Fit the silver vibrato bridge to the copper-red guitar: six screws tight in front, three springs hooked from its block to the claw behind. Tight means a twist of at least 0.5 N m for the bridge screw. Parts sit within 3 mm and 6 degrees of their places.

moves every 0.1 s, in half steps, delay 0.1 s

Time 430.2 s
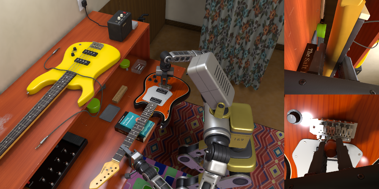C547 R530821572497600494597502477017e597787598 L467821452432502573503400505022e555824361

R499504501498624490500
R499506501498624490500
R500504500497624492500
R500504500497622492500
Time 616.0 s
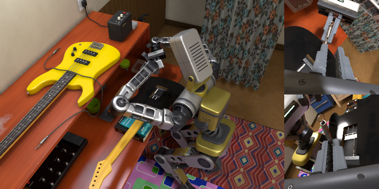C547 R521794578504519402408539503006e591783630 L518778569519561577592462508016e469751466

R505474474462508506500
R504486487479504502500
hold
hold
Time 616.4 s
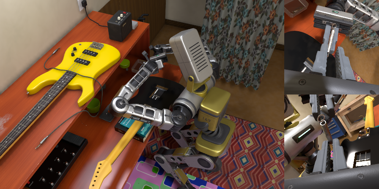C547 R522788573498489401407536497006e595789629 L518776569520559578593465503016e468752466

R501502499 L503512514499500499500
L505524527497500497500
L505526529
L504520525
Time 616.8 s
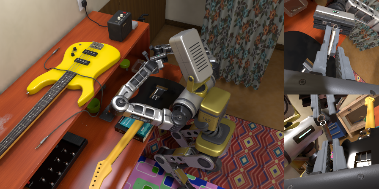C547 R522788572499489401407536497006e595789629 L519779572521560577593464503016e468753469

L505514518
L503508514e505494513
L502506507
L502504504
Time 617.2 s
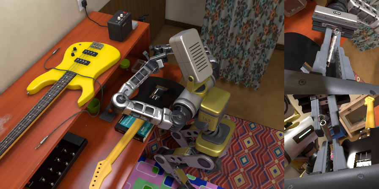C547 R522788572499489401407536497006e595789629 L519782576521560577593463503016e469753473

hold
hold
hold
L501500501497502500500
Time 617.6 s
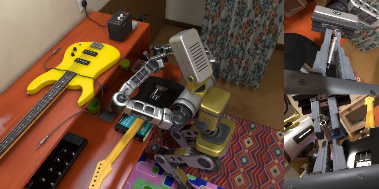C547 R522788572499489401407536497006e595789629 L520783577521560577593463503016e469753474

L503502503494502500500
hold
hold
hold
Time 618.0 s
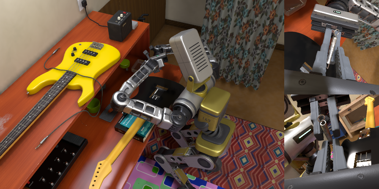C547 R522788572499489401407536497006e595789629 L520783577522562576593464503016e469753475

L500500500500500500484
hold
L500500500501502499500
hold
hold
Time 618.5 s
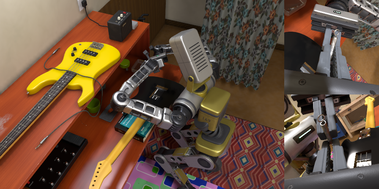C547 R522788572499489401407536497006e595789629 L520783577522561576593463503006e469753475

hold
R500500500499500501540
R500500500499500501540
R500500500500500500539
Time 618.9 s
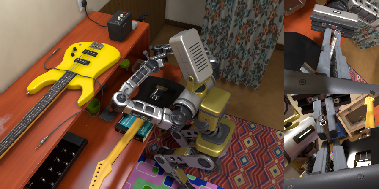C547 R522788572498489401407536497021e595789629 L520783577522561576593463502006e469753475

hold
hold
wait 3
R500500503
R500500506
